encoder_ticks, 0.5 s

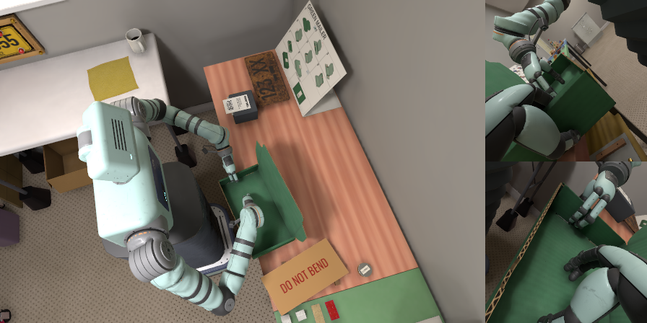R joints 23 35 -48 110 75 -77 -4, 328 -70 877, 0 -8 -100, 17 98 -7, 63, tips 13 3 104, 18 81 105, 4 75 105. L joints 7 37 -36 109 91 -58 -40, 302 77 877, 4 -33 -94, -14 93 -33, 5, tips 13 -33 102, 18 -49 104, 4 -51 103. Torso joints 366. Base. Camera 278 -418 2202, 6 39 -92, 96 -27 -5
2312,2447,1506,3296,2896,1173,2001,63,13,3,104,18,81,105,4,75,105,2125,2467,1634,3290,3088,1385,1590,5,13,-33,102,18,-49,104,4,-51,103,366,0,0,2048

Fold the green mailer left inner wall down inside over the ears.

2318,2439,1492,3274,2891,1158,2006,61,13,3,104,18,73,106,5,79,107,2097,2458,1663,3261,3198,1411,1454,0,16,-57,90,17,-34,97,4,-44,101,365,0,0,2048
